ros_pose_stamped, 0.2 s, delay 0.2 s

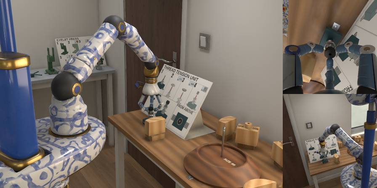R 599 -1 85, 0 0 -100, 87 -49 0, 34, tips 0 -25 132, 21 12 132, -22 13 133. Base. Camera -722 -927 719, 76 57 -32, 60 -80 0
pose: {position: {x: 0.5989, y: -0.0013, z: 0.0849}, orientation: {x: 0.863, y: 0.505, z: -0.001, w: 0.000}}
gripper: {position: 0.0338}
thumb: {thumb_x: 0.0000, thumb_y: -0.0246, thumb_z: 0.1320}
index: {index_x: 0.0213, index_y: 0.0122, index_z: 0.1324}
middle: {middle_x: -0.0221, middle_y: 0.0128, middle_z: 0.1330}
base: {forward: 0.0000, left: 0.0000, turn_left: 0.000}

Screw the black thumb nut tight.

pose: {position: {x: 0.5993, y: -0.0011, z: 0.0842}, orientation: {x: 0.560, y: 0.828, z: 0.001, w: 0.000}}
thumb: {thumb_x: 0.0000, thumb_y: -0.0245, thumb_z: 0.1320}
index: {index_x: 0.0209, index_y: 0.0115, index_z: 0.1324}
middle: {middle_x: -0.0222, middle_y: 0.0128, middle_z: 0.1329}
